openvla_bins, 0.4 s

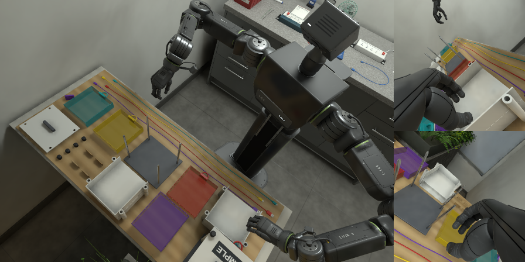R -138 -147 947, -14 50 86, -68 58 -45, 22, tips 13 22 104, 20 56 105, 5 56 105, -8 34 56, -18 33 50. L 213 338 837, -27 39 88, 71 70 -9, 26, tips 12 -20 105, 18 -58 105, 3 -59 106, -10 -59 102, -23 -61 92. Base. Camera 1010, 14 -50 -85

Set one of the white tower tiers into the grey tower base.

128 128 128 128 128 128 68 128 128 128 128 128 128 128 128 128 128 128 128 128 128 128 126 135 140 128 128 128 84 128 128 128 128 128 128 128 128 128 128 128 128 128 128 128 128 128 128
